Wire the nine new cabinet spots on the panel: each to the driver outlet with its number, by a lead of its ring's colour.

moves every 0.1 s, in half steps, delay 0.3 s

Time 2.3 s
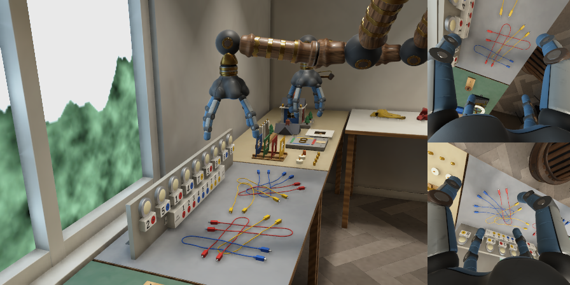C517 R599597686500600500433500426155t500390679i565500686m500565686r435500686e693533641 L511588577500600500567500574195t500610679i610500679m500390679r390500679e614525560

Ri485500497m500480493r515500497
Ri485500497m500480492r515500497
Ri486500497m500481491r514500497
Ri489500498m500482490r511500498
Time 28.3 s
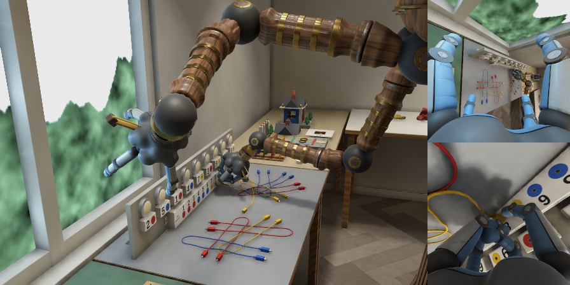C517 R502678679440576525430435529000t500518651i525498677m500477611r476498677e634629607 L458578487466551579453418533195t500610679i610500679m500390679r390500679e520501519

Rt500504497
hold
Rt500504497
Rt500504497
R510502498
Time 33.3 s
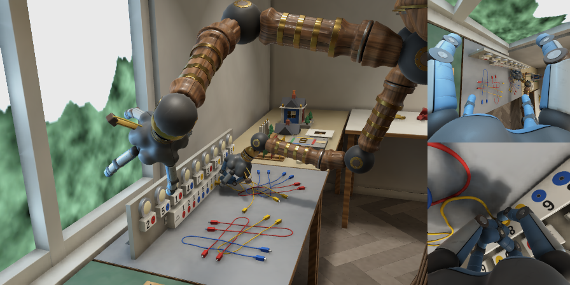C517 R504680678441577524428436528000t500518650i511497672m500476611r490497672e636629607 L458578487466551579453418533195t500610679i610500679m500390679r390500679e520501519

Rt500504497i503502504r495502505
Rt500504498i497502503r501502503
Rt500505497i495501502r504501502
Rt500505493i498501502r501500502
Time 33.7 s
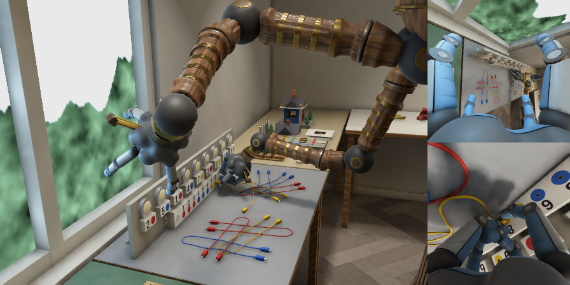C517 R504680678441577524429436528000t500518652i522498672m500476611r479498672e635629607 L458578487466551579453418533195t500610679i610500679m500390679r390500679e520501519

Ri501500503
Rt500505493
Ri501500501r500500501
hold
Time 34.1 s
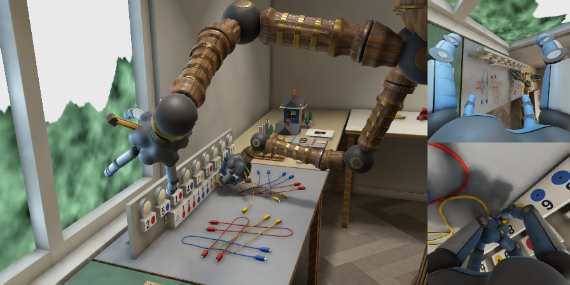C517 R504680678441577524429436528000t500518653i521500676m500477611r478500677e636629607 L458578487466551579453418533195t500610679i610500679m500390679r390500679e520501519

R504496500
R514480496t500504496
R528462489500498500500t500504497
R549452472500490500500
R562454454500478500500t500504497
R552470444498462500500t500504497
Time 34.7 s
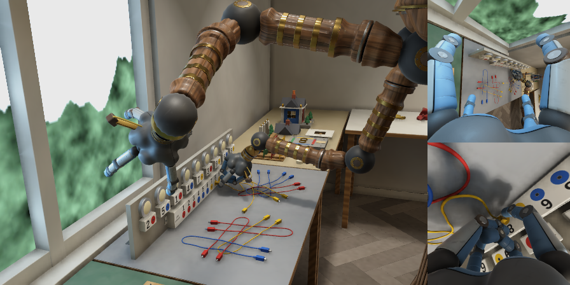C517 R505678677441577524429436528000t500518651i522500679m500476611r477500679e637629606 L458578487466551579453418533195t500610679i610500679m500390679r390500679e520501519

R536488437498450500500
R528496433500444500500t500505493
R526498433500442500500
R526498433498440500500t500505493
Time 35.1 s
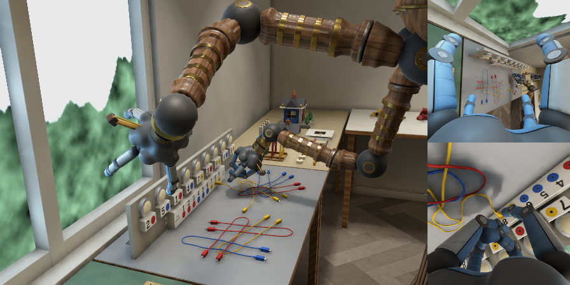C517 R516669668438577514425436516000t500517653i522500679m500476611r477500679e647632602 L458578487466551579453418533195t500610679i610500679m500390679r390500679e520501519

R526498431498440500500
R526496431498440500500
R524496431498440500500
R522496431498442500500t500504496
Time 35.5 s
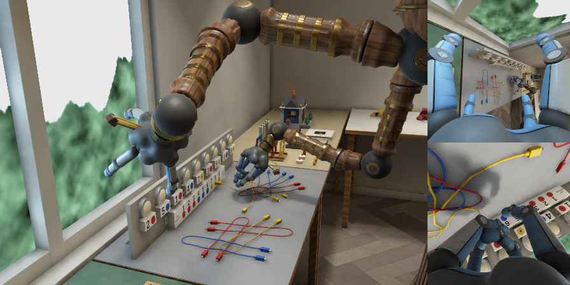C517 R521669654437577490424436487000t500518650i522500679m500476611r477500679e650633601 L458578487466551579453418533195t500610679i610500679m500390679r390500679e520501519

R522496431498442500500t500504497
R522496431498440500500
R520504433498442498500t500504497
R512538450498458498500t500504497
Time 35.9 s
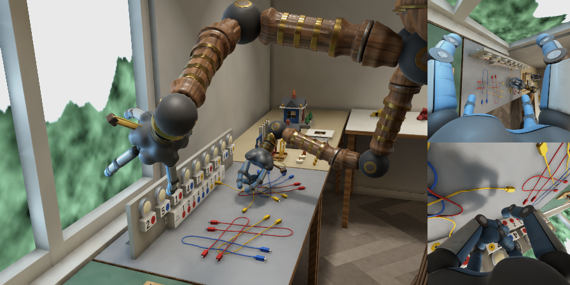C517 R528668636449577461440436452000t500518650i522500679m500476611r477500679e647632603 L458578487466551579453418533195t500610679i610500679m500390679r390500679e520501519

R501568474498474500500
R482548497498486500500t500505493
R467514515
R476502513
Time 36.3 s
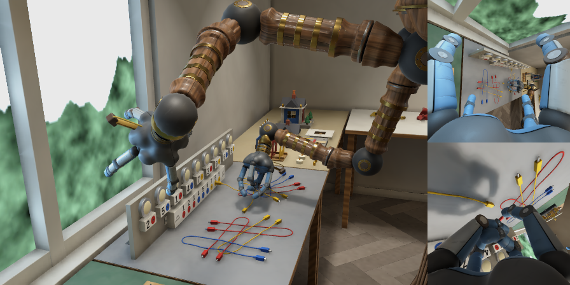C517 R532669623467577445461436434000t500518652i522500679m500476611r477500679e642631605 L458578487466551579453418533195t500610679i610500679m500390679r390500679e520501519

R494504504t500505495
hold
Rt500504496
R502500500t500504496
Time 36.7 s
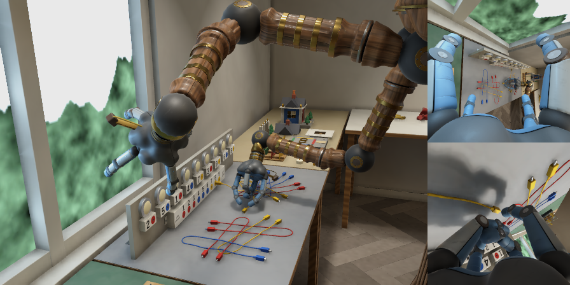C517 R528678623472576442466435432000t500518650i522500679m500476611r477500679e636629609 L458578487466551579453418533195t500610679i610500679m500390679r390500679e520501519

Rt500504497
hold
Rt500504497
Rt500504497
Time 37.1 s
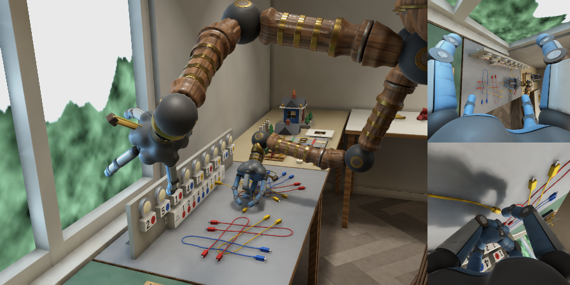C517 R527679623472576442466435432000t500518651i522500679m500476611r477500679e636629609 L458578487466551579453418533195t500610679i610500679m500390679r390500679e520501519

R502504498502502500500
R502510496502504502500t500505493
R502516498
R504518500t500505493
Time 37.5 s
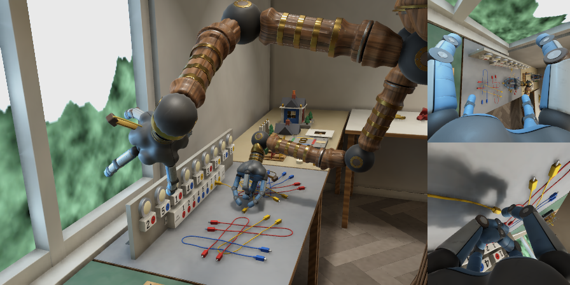C517 R527679623472576442466435432000t500517653i522500679m500476611r477500679e636629609 L458578487466551579453418533195t500610679i610500679m500390679r390500679e520501519

R504516500
R502512500
Rt500504496
hold
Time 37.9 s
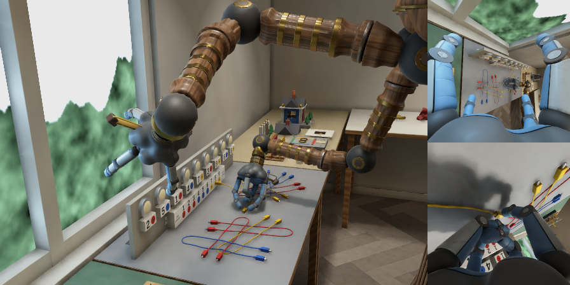C517 R527683622470577443465436432000t500518650i522500679m500476611r477500679e638629608 L458578487466551579453418533195t500610679i610500679m500390679r390500679e520501519

Rt500504497i500499501
hold
Rt500504497i491499499r509500499
Rt500504498i488499497r512500497
Rt500505497i487498496r512499497
Rt500505494i485498493r514499494
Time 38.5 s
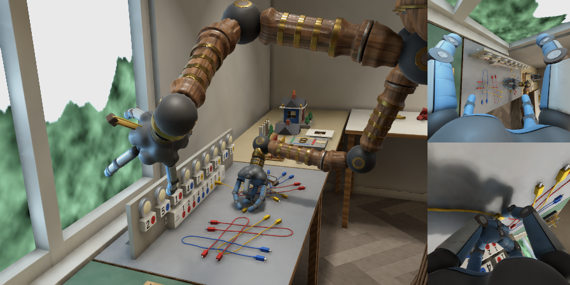C517 R527684622470577443465436432000t500518652i522501679m500476610r478500679e638629608 L458578487466551579453418533195t500610679i610500679m500390679r390500679e520501519

Rt500506492i483498490r516499491
Rt500505493
hold
hold
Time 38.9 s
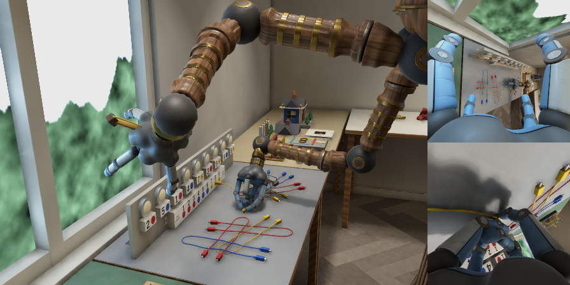C517 R527684622470577443465436432000t500518652i514500678m500477611r486500678e638629608 L458578487466551579453418533195t500610679i610500679m500390679r390500679e520501519

hold
Rt500504496
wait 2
R502492500
R502480500
R502466500
R502460500
R502464500
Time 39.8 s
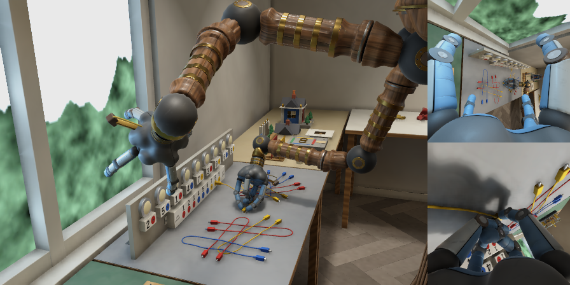C517 R527683622470577443465436432000t500518652i513499678m500476610r486499678e638629608 L458578487466551579453418533195t500610679i610500679m500390679r390500679e520501519

R502476500
R502488500
hold
hold
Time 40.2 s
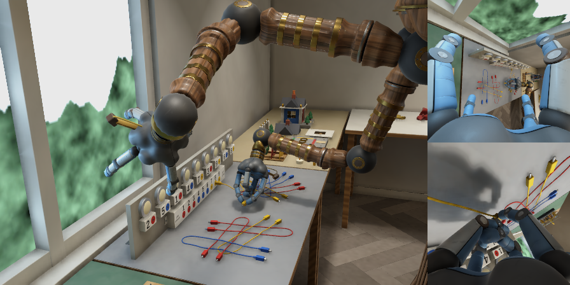C517 R527675622470577443465436432000t500518651i513499678m500476611r486499678e638629608 L458578487466551579453418533195t500610679i610500679m500390679r390500679e520501519

hold
Rt500504496i482502488r519501488
Rt500504497
hold
Rt500504498i482500489
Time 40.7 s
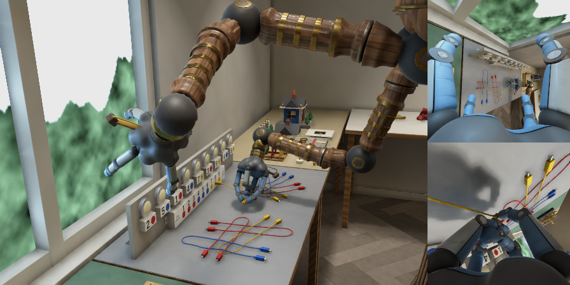C517 R527674622470577443465436432000t500518651i513499678m500476611r486499678e638629608 L458578487466551579453418533195t500610679i610500679m500390679r390500679e520501519

Rt500505496r518500489
Rt500505493
hold
hold
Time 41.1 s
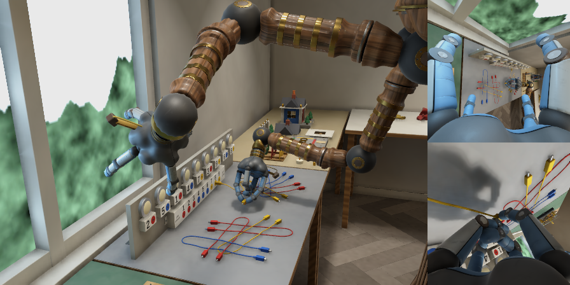C517 R527674622470577443465436432000t500517653i513500677m500476611r486500678e638629608 L458578487466551579453418533195t500610679i610500679m500390679r390500679e520501519

hold
R504484512500506500500
R507472530500512500500
R514472562500522500500
R521478591500534500500
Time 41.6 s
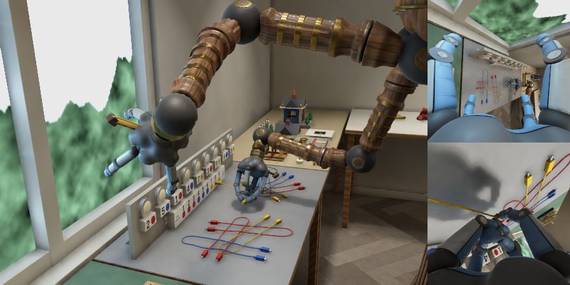C517 R527674622470577443465436432000t500518650i513500677m500476610r486500678e638629608 L458578487466551579453418533195t500610679i610500679m500390679r390500679e520501519

R523482605500538500500
R521482605500538500500
R521480605500540500500
R521482605500540500500
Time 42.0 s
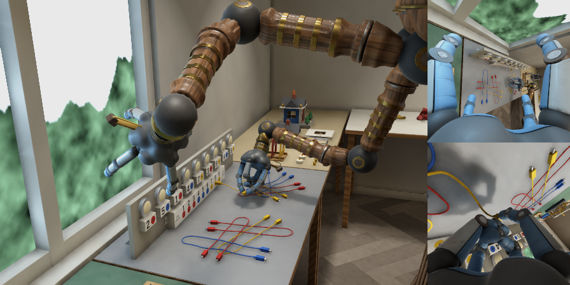C517 R529669636461577449454436439000t500518651i513500677m500476610r486500678e640630609 L458578487466551579453418533195t500610679i610500679m500390679r390500679e520501519

R521482603500538500500
R521480605500538500500
R521480603502540500500
R521480603502540500500
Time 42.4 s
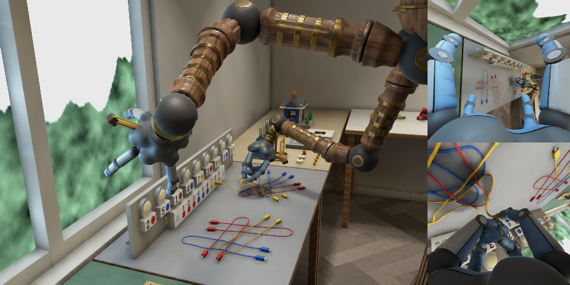C517 R533665660448577463438436456000t500518651i513500677m500476611r486500678e641630612 L458578487466551579453418533195t500610679i610500679m500390679r390500679e520501519

R519480603500540500500
R519480603500540500500
R517480603502538500500
R517480603502538500500
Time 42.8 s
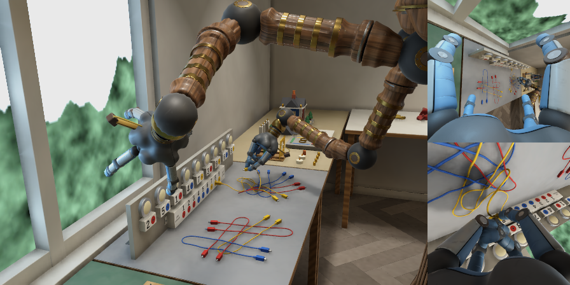C517 R536662681440577478428436474000t500518650i513500677m500476611r486500678e641629616 L458578487466551579453418533195t500610679i610500679m500390679r390500679e520501519

R519482601502540500500
R519480601502540500500
R517480601502540498500
R513484600502540498500
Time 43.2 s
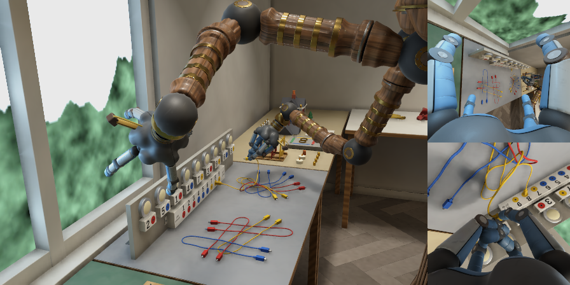C517 R540657708436577498423436499000t500518651i513500677m500476610r486500678e638626622 L458578487466551579453418533195t500610679i610500679m500390679r390500679e520501519

R495504584502530500500
R476522563502520500500
R471524537502512500500
R471514515
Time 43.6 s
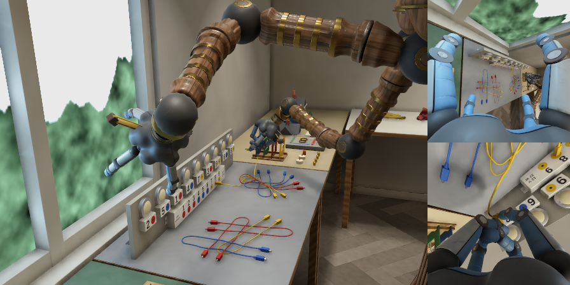C517 R543654729438577515425436519000t500518651i513500677m500476611r486500678e633622629 L458578487466551579453418533195t500610679i610500679m500390679r390500679e520501519

R482506503
R490500500
hold
hold
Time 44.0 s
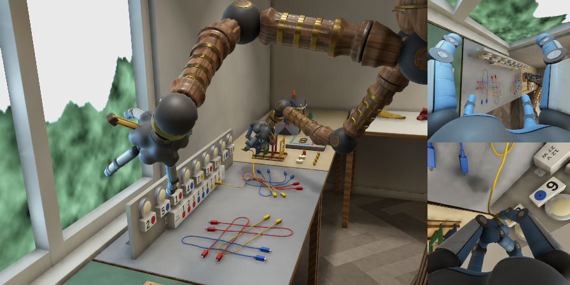C517 R538658742440577523429436529000t500518650i513500677m500476611r486500678e628618634 L458578487466551579453418533195t500610679i610500679m500390679r390500679e520501519

R500498498
hold
hold
hold
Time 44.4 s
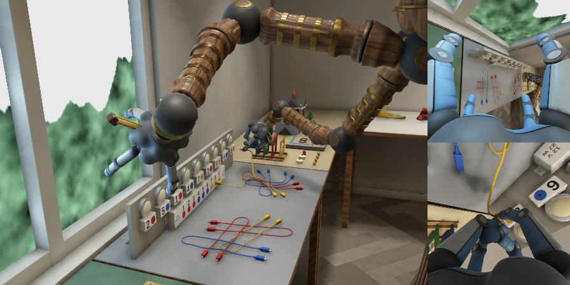C517 R536659743440577524429436529000t500518651i513500677m500476610r486500678e628618635 L458578487466551579453418533195t500610679i610500679m500390679r390500679e520501519

hold
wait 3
R490494500500500498500
R480492503500502496500
R476492507
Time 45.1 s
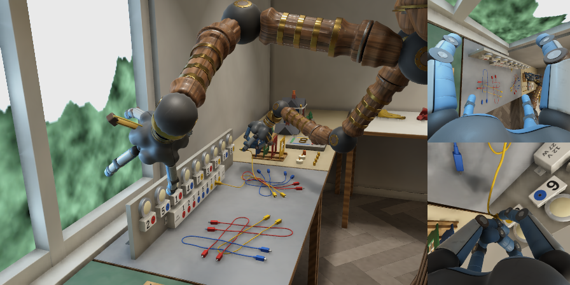C517 R536659743440577524429436529000t500518650i513500677m500476611r486500678e628618635 L458578487466551579453418533195t500610679i610500679m500390679r390500679e520501519

R478496509
R482498507
R484496505
R488498504
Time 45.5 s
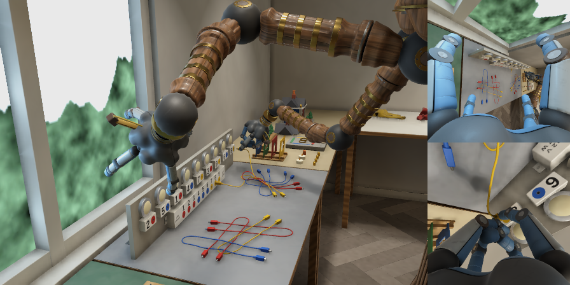C517 R532658743442578524428437529000t500518650i513500677m500476611r486500678e625616636 L458578487466551579453418533195t500610679i610500679m500390679r390500679e520501519

R490498504
R488498504
R488498504
hold
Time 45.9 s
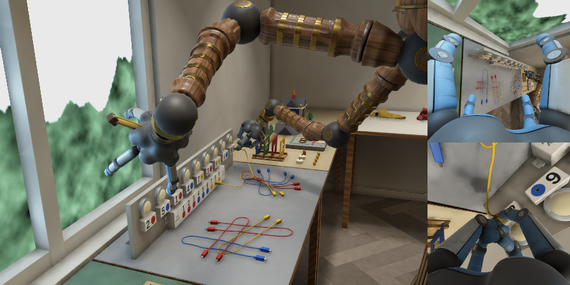C517 R528658745442578524428437529000t500518651i513499677m500475610r487499678e622613638 L458578487466551579453418533195t500610679i610500679m500390679r390500679e520501519

R494498502
hold
hold
hold
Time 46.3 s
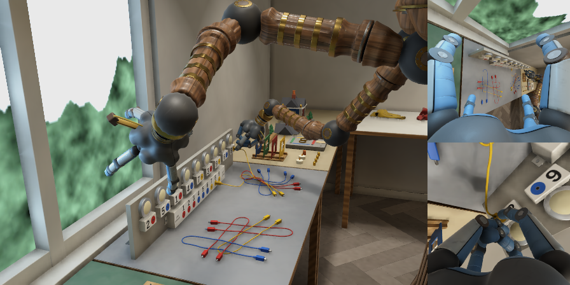C517 R527658746442578524428437530000t500518650i513497677m500476611r487497677e621612640 L458578487466551579453418533195t500610679i610500679m500390679r390500679e520501519

R496500500i509500501r491500501
hold
Ri509500501r491501501
Rt500504496i509501500r491501500
Rt500504497i503502500r497502500
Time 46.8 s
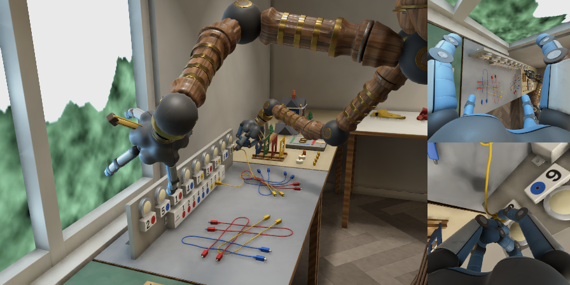C517 R527658746442578524428437530000t500518650i513497677m500476611r487496677e621612640 L458578487466551579453418533195t500610679i610500679m500390679r390500679e520501519

Rt500504497i500503501r500502501
Rt500504497r502502501
Rt500504498
Rt500505496r501501500
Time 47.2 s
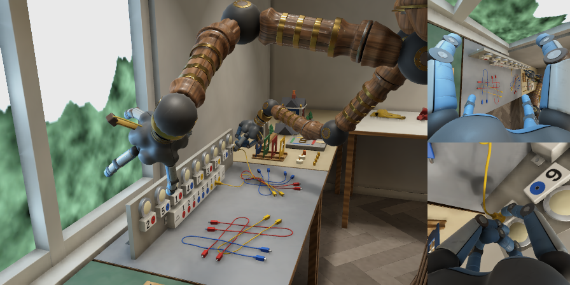C517 R525658746442578524428437529000t500518651i524498677m500476610r476497678e621612640 L458578487466551579453418533195t500610679i610500679m500390679r390500679e520501519

Rt500506493
hold
Rt500505493
R504498498
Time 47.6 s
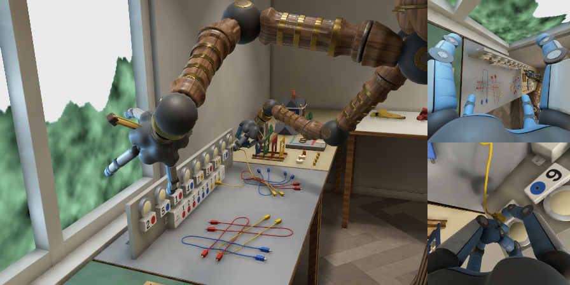C517 R526658746442578524428437529000t500517653i523500679m500477611r477499679e621612640 L458578487466551579453418533195t500610679i610500679m500390679r390500679e520501519

R510502494
R518506493500498502500t500504496
R522508491500498504500
R520506491t500504497
R512504494t500504497
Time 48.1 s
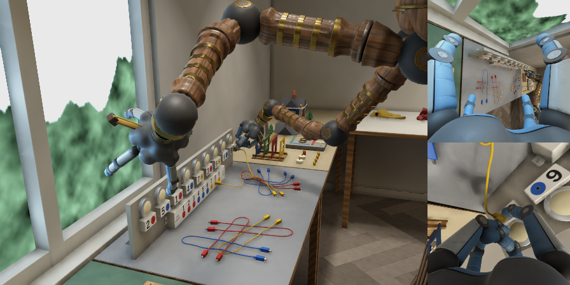C517 R526658746442578524428437529000t500519650i523500679m500476610r477500679e622612639 L458578487466551579453418533195t500610679i610500679m500390679r390500679e520501519

Rt500504497
Rt500504497
hold
Rt500505493i491500499r509500499
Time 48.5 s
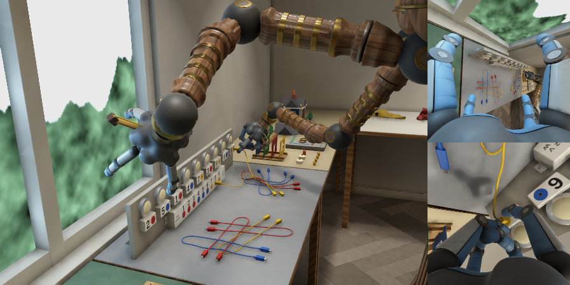C517 R530660744441577524429436529000t500518652i523500679m500476610r477500679e625615637 L458578487466551579453418533195t500610679i610500679m500390679r390500679e520501519

Ri482500491r518500491
Rt500505493i481500489r519500489
Ri482500489r518500489
R502498498i483500488r517501488
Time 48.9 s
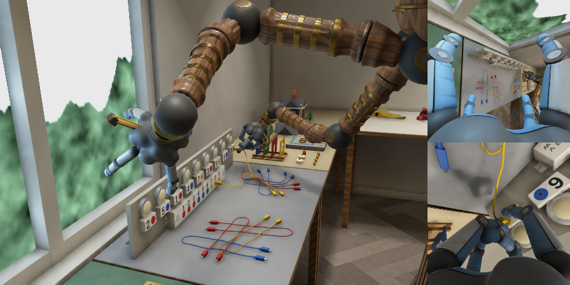C517 R530660744441577524429436529000t500518653i521500679m500477611r479500679e624615637 L458578487466551579453418533195t500610679i610500679m500390679r390500679e520501519

Ri483501488r517501488
Rt500504496r517501487
Rt500504497
Rt500504497
Rt500504497i483500488
